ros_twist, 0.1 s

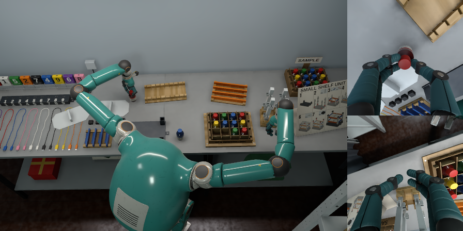R 533 -416 151, -1 -1 -100, -27 96 0, 8, tips 0 -13 145, 12 11 146, -12 12 146. L 418 465 80, -1 1 -100, -23 -97 0, 19, tips 0 19 145, 12 -17 146, -12 -16 147. Base. Camera -420 -466 1551, 46 34 -82, 53 -85 -5

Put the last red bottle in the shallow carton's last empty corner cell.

right_twist: {linear: {x: 0.000, y: 0.000, z: 0.000}, angular: {x: 0.00, y: 0.00, z: 0.00}}
right_gripper: {position: 0.008}
right_thumb: {thumb_x: 0.000, thumb_y: 0.000, thumb_z: 0.000}
right_index: {index_x: 0.000, index_y: 0.000, index_z: 0.000}
right_middle: {middle_x: 0.000, middle_y: 0.000, middle_z: 0.000}
left_twist: {linear: {x: 0.000, y: -0.001, z: 0.021}, angular: {x: 0.00, y: 0.00, z: 0.00}}
left_gripper: {position: 0.004}
left_thumb: {thumb_x: 0.000, thumb_y: -0.010, thumb_z: -0.004}
left_index: {index_x: 0.000, index_y: 0.018, index_z: -0.001}
left_middle: {middle_x: 0.000, middle_y: 0.010, middle_z: -0.001}
cmd_vel: {linear: {x: 0.000, y: 0.000}, angular: {z: 0.00}}
